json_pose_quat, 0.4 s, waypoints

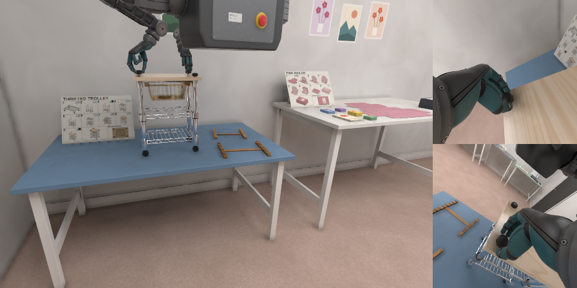R 596 -138 444, 0 0 -100, -96 27 0, 38, tips 15 20 124, 24 73 126, 6 73 125, -10 40 66. L 494 179 454, 0 0 -100, -4 -100 0, 22, tips 14 -26 125, 23 -62 125, 7 -64 125, -10 -43 55. Base. Camera -744 534 529, 78 -52 -34, -54 -84 2
{"right": {"position": [0.596, -0.138, 0.444], "rotation": [0.001, 0.605, -0.796, 0.001], "gripper": 0.038, "thumb": [0.015, 0.020, 0.124], "index": [0.024, 0.073, 0.126], "middle": [0.006, 0.073, 0.125], "ring": [-0.010, 0.040, 0.066]}, "left": {"position": [0.494, 0.179, 0.454], "rotation": [0.002, 1.000, -0.022, 0.001], "gripper": 0.022, "thumb": [0.014, -0.026, 0.125], "index": [0.023, -0.062, 0.125], "middle": [0.007, -0.064, 0.125], "ring": [-0.010, -0.043, 0.055]}, "base": [0.000, 0.000, 0.000]}

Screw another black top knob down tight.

{"right": {"index": [0.024, 0.074, 0.125], "middle": [0.007, 0.074, 0.125], "ring": [-0.010, 0.041, 0.064]}, "left": {"position": [0.495, 0.180, 0.452], "rotation": [0.007, 1.000, -0.024, -0.001], "gripper": 0.008, "thumb": [0.018, -0.045, 0.120], "index": [0.021, -0.051, 0.121], "middle": [0.007, -0.058, 0.123]}}
